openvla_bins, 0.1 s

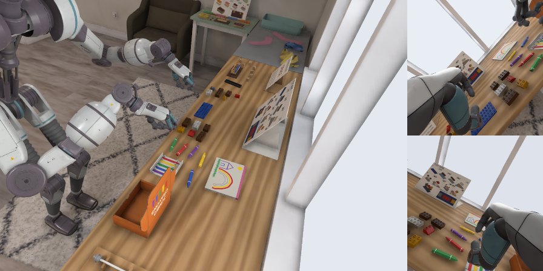R -169 -26 1168, 21 68 70, 94 4 -33, 13, tips 24 35 133, 26 82 135, 8 54 93. L -94 -255 1420, 21 71 68, -82 -25 52, 13, tips 24 -35 133, 26 -82 135, 9 -55 93. Base. Camera 916, 12 -75 -66

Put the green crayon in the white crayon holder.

130 133 145 126 126 127 27 128 128 128 128 128 128 128 128 128 128 128 128 128 128 128 29 128 128 128 128 128 128 128 128 128 128 128 128
